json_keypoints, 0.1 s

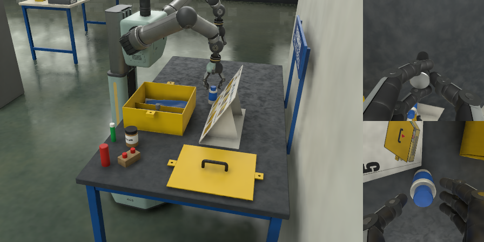R 477 -41 113, -1 -1 -100, -98 -19 2, 50, tips 0 -35 145, 23 33 147, 0 33 147, -23 33 147. L 428 255 238, 1 -1 -100, 96 27 1, 24, tips 0 17 144, 23 6 142, 0 -25 147, -23 8 142. Base. Camera 829 -1844 912, -25 83 -49, 96 29 1
{"right": {"points": [478.2, -40.1, 232.8, 510.9, -34.5, 112.3, 442.2, -47.4, 113.3], "thumb": [0.0, -34.7, 145.3], "index": [23.0, 32.9, 146.6], "middle": [0.0, 32.9, 146.6], "ring": [-23.0, 32.6, 146.7]}, "left": {"points": [427.1, 255.6, 357.7, 449.2, 260.4, 237.9, 407.2, 248.8, 237.6], "thumb": [0.0, 16.6, 144.3], "index": [23.0, 5.8, 142.3], "middle": [0.0, -24.7, 146.7], "ring": [-23.0, 8.4, 142.4]}, "base": [0.0, 0.0, 0.000]}

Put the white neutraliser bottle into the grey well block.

{"right": {"points": [478.3, -39.7, 224.0, 511.2, -34.0, 103.5, 442.3, -47.1, 104.5], "thumb": [0.0, -34.5, 145.2], "index": [23.0, 32.5, 146.6], "middle": [0.0, 32.5, 146.5], "ring": [-23.0, 32.3, 146.6]}, "left": {"points": [426.9, 255.6, 358.0, 441.9, 258.5, 238.1, 414.1, 250.8, 238.0], "thumb": [0.0, 4.2, 139.1], "index": [23.0, 5.5, 142.4], "middle": [0.0, -3.4, 139.1], "ring": [-23.0, 8.1, 142.4]}, "base": [0.0, 0.0, 0.001]}
